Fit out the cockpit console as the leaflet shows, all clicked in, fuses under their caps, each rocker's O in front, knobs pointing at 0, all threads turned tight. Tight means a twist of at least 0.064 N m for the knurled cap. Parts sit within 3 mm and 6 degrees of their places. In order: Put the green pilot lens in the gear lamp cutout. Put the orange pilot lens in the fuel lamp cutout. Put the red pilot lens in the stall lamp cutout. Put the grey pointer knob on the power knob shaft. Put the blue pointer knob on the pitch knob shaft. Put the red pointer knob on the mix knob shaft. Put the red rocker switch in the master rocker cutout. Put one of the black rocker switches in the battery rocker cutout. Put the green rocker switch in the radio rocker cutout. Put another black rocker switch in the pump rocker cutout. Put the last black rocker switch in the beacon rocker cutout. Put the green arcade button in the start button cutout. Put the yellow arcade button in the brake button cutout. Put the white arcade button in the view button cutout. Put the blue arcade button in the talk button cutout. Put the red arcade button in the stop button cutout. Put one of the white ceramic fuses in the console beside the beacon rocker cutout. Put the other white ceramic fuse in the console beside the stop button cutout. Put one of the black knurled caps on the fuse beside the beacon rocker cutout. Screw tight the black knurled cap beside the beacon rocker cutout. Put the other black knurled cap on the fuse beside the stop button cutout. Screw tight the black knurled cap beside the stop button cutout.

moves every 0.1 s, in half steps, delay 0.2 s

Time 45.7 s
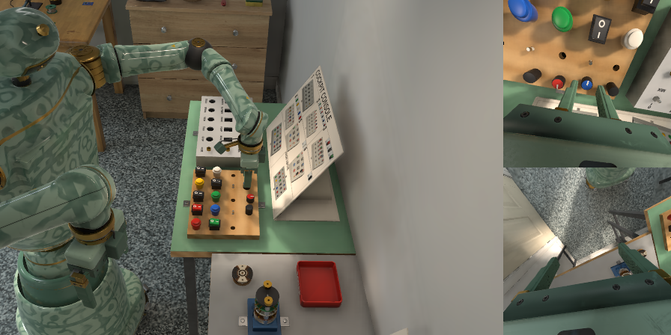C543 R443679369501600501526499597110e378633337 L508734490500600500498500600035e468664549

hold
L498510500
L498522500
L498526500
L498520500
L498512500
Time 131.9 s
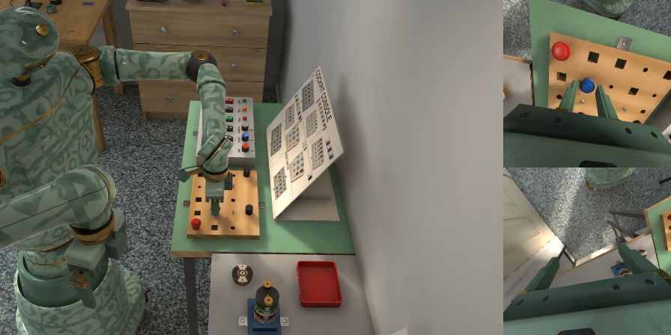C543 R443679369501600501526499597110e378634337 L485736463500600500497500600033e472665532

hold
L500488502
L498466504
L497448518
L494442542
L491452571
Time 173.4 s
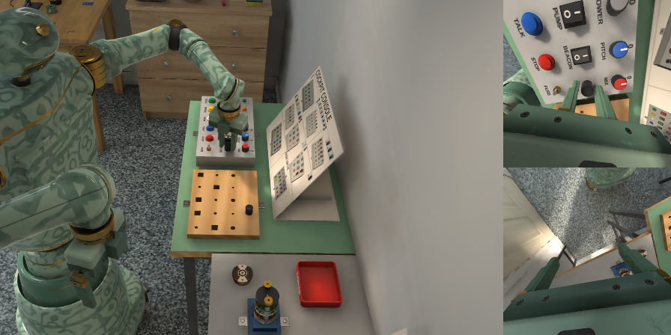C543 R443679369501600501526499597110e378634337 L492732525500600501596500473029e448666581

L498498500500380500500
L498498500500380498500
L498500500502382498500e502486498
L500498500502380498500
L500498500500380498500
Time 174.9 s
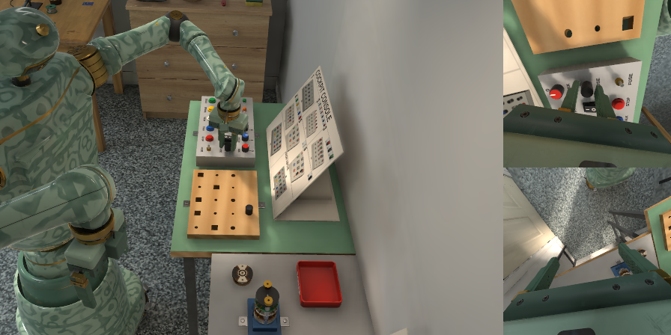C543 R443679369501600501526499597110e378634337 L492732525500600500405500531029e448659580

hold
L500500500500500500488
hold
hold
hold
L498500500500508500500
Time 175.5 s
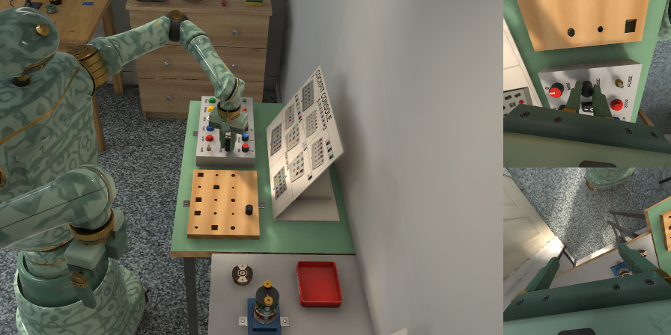C543 R443679369501600501526499597110e378634337 L492732524500600500404500529020e448659580

L498500500500548500500
L498500500500592502500
L498500500500614502500
L498500500498618502500
L498500500498620502500e500506500
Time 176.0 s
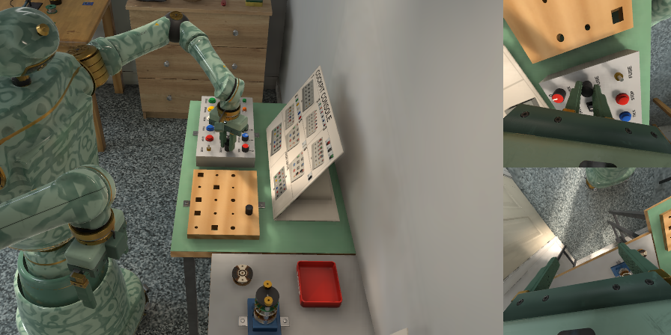C543 R443679369501600501526499597110e378634337 L492732525500600500419500558020e448660580

L500500500500620502500
L500500500500620502500
L500500500500620502500
L500500500500620502500
L500500498500620502500
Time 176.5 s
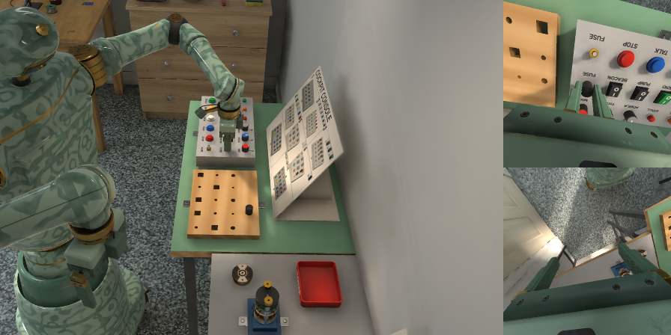C543 R443679369501600501526499597110e378634337 L492732525500600500512500599020e448662581

L500500498500618502500
L498500498498618502500e500504500
L498500498498620502500
L498500498498620502500
L498500498498620502500
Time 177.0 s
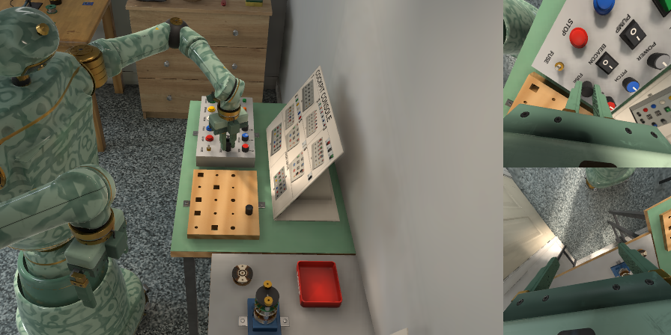C543 R443679369501600501526499597110e378634337 L492732525500600500593500537020e448665581

L498500498498620502500
L498500498500620502500
L498500498500620502500
L498500498500620502500e500504500
L498500498500620502500
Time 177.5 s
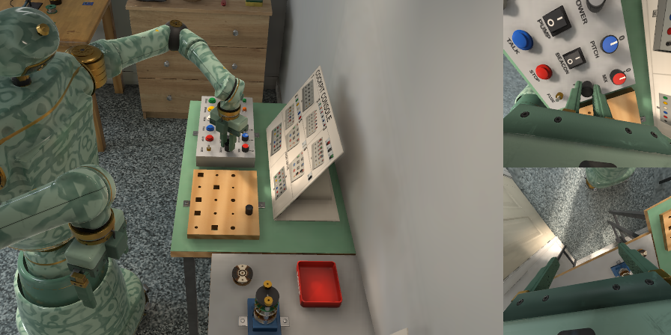C543 R443679369501600501526499597110e378634337 L492732525500600500576500435020e447668581

L498500498500618502500
L496500498500618504500
L496500498500620504500
L496500500498620502500
L498500500498620502500
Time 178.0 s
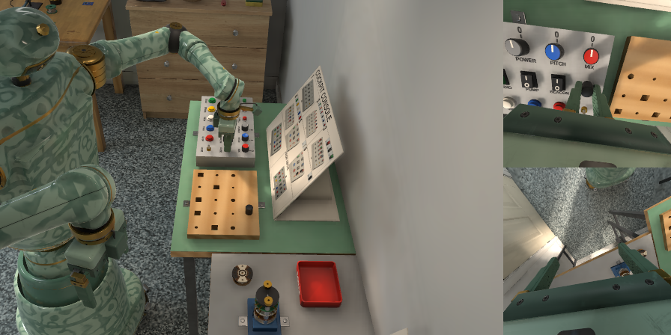C543 R443679369501600501526499597110e378634337 L492732525500600500480500402020e447670581

L498500500500612502500e500504500
L498500500500572502500
hold
hold
L498500500500500500500
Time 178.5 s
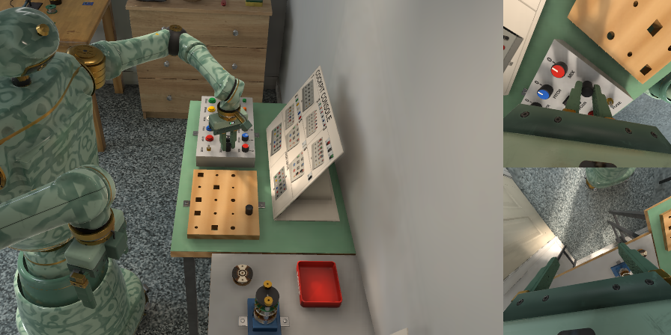C543 R443679369501600501526499597110e378634337 L492732525500600500409500459020e447672581

hold
L498500500500500500510
L498500500500500500509
hold
hold
L500498500500492500500
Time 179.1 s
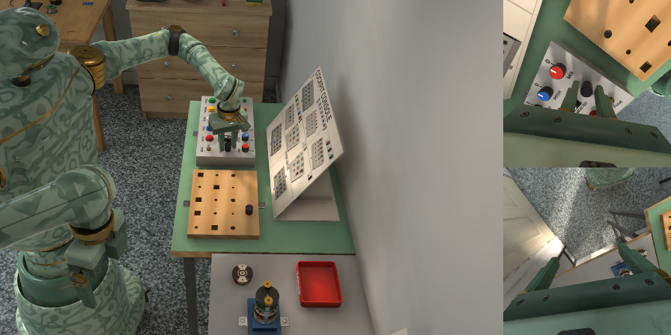C543 R443679369501600501526499597110e378634337 L492733524500600500408500461029e447672581

L500498500500452500500
L498498500500410500500
L498500500500386498500
L500500500500382498500
L500498500500380498500
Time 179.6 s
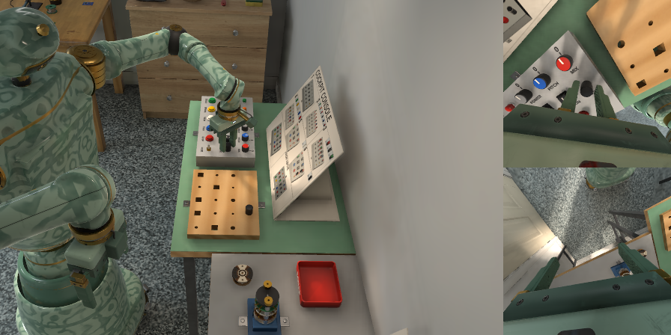C543 R443679369501600501526499597110e378634337 L492733524500600500433500426029e447671581

L500498500502380500500e502484500
L498498500502380500500
L500498500502380498500
L498500500500382498500
L500500500500382498500
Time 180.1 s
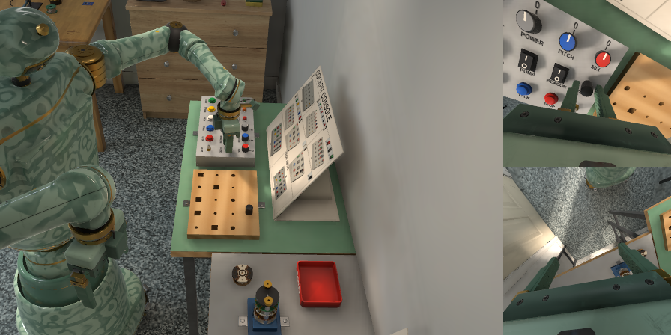C543 R443679369501600501526499597110e378634337 L492732525500600500533500406029e447668581

L498500500500380498500
L500498500502380498500
L500498500500380500500e502484498
L500500500500380500500
L498498500500382498500
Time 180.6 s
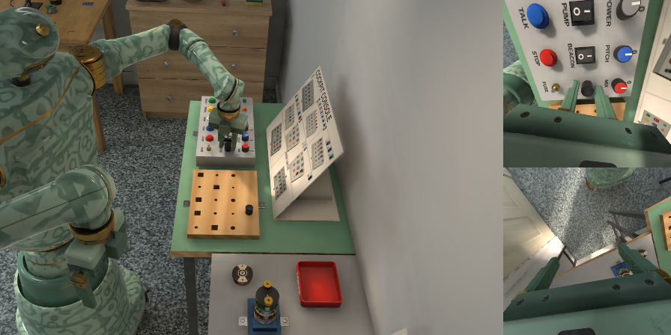C543 R443679369501600501526499597110e378634337 L492733524500600500599500484029e447667581

L498500500502382498500
L498498500502380500500
L500500500500380500500
L500498500500380498500
L498500500500380498500e500486500
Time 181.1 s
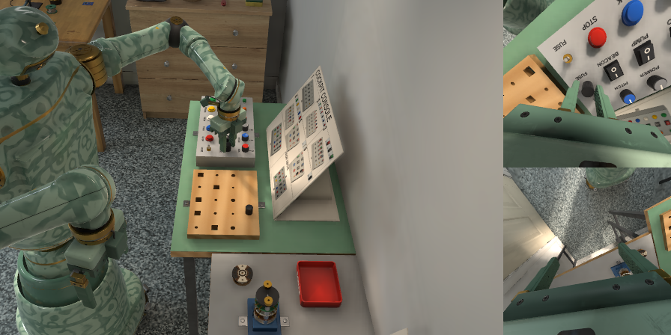C543 R443679369501600501526499597110e378633337 L492732524500600500561500579029e448664580

L498498500500382498500
L500498500500382498500
L500498500500380500500
L500500500500380500500
L498500500502380498500
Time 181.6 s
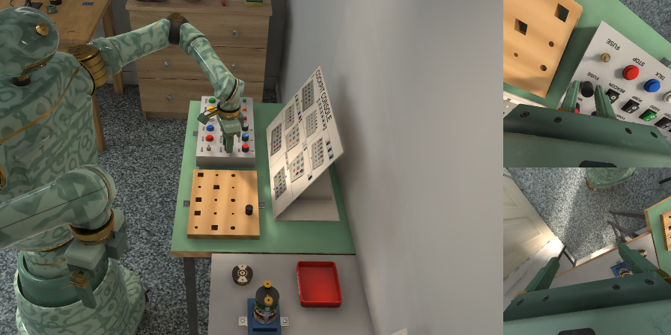C543 R443679369501600501526499597110e378634337 L492732524500600500460500591029e448661580

L498498500502390498500e502486498
L498498500500430500500
L500498500500472500500
hold
hold
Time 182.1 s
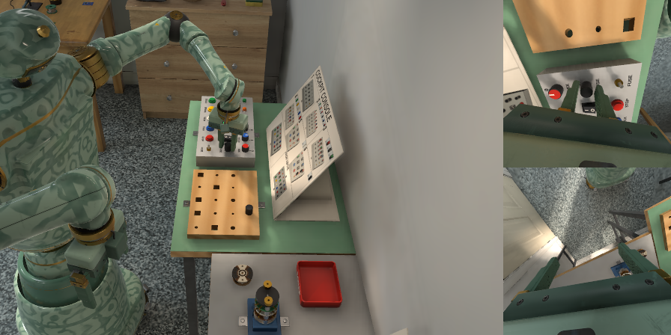C543 R443679369501600501526499597110e378634337 L492733524500600500405500530029e449659580

L498500500500500500488
hold
hold
hold
L498500500500508500500
L498500500500548500500
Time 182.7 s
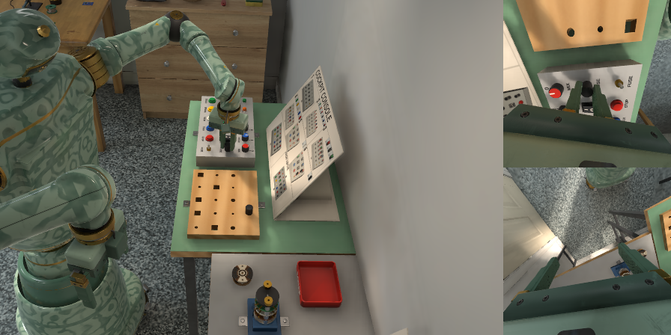C543 R443679369501600501526499597110e378634337 L492732524500600500404500529020e449659580

L498500500498592502500
L498500500498614502500
L500500500498618502500
L500500500500620502500e500506500
L500500500500620502500
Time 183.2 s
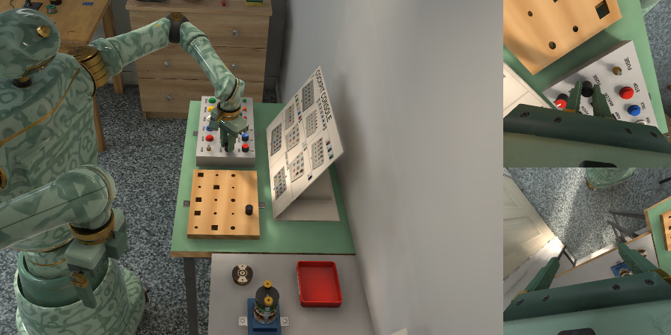C543 R443679369501600501526499597110e378634337 L492732524500600500433500574020e448661580

L500500500500620502500
L500500500498620502500
L500500500498620502500
L500500498500618500500
L500500498500618500500e500504500
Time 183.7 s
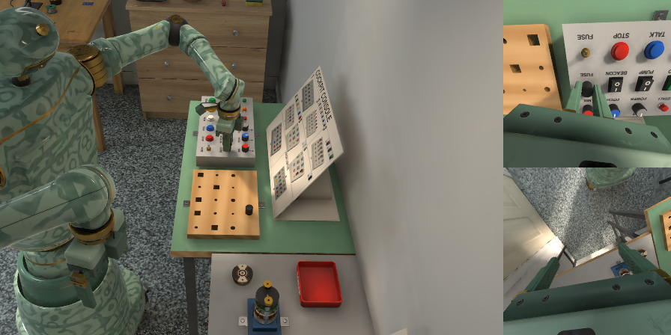C543 R443679369500600501526499597110e378634337 L492732525500600500533500594020e448663581

L500500498500620502500
L500500498500620502500
L498500498498620502500
L498500498498620502500
L498500496500620502500
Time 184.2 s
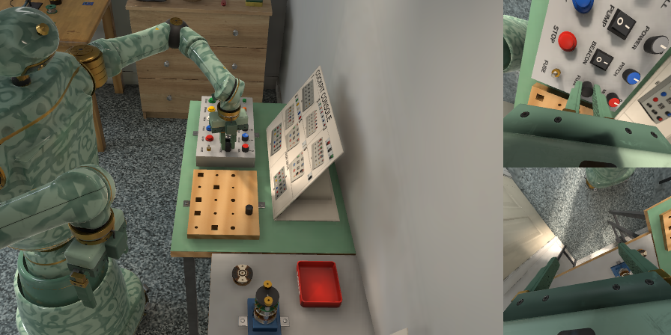C543 R443679369501600501526499597110e378634337 L492733525500600501599500516020e448665581

L498500496500620502500
L498500498498620502500e500504500
L498500498498620502500
L496500498500620502500
L496500498500620502500
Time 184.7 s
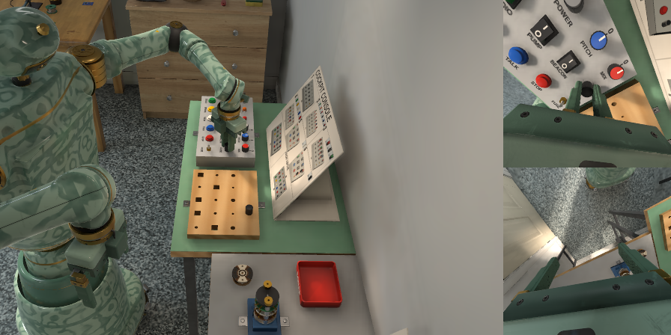C543 R443679369501600501526499597110e378634337 L492733525500600500561500421020e447668581

L496500498500620502500
L496500498500620502500
L496500498500620504500
L496500500498618504500e500502500
L496500500498612502500
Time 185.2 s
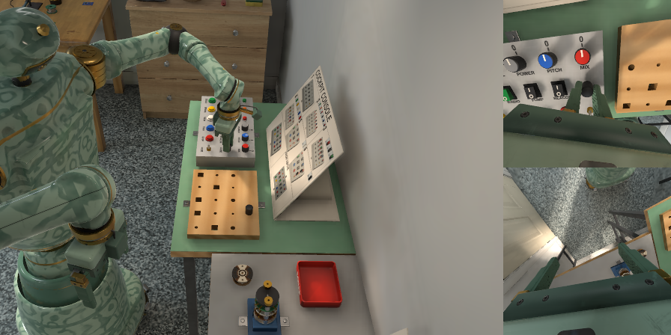C543 R443679369501600501526499597110e378634337 L492733525501600500459501409020e447671581

L498500500500572502500
L498500500500528502500
hold
L498500500500500500500
L498500500500500500509
